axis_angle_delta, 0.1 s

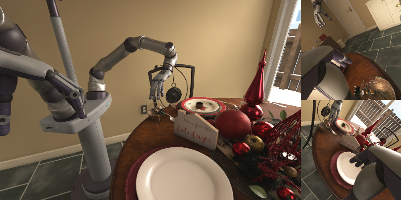R 397 -586 308, 0 -1 -100, 71 71 -1, 106, tips 16 -12 136, 28 115 137, 5 116 138, -18 116 134. L 536 -51 147, -6 -23 -97, 30 92 -24, 106, tips 16 12 136, 28 -112 138, 6 -116 138, -18 -115 134. Camera 661 -787 439, -20 90 -39, 98 20 -6

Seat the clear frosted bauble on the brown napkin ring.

right position: 0.0 0.0 0.0; thumb: 0.0 0.0 0.0; index: 0.0 0.0 0.0
left position: -0.3 -0.1 -0.8; rotation: -0.15 0.01 -0.99 1.9; thumb: 0.0 0.0 0.0; index: 0.0 -0.2 -0.1; middle: 0.0 -0.1 0.0; ring: 0.0 0.0 0.0
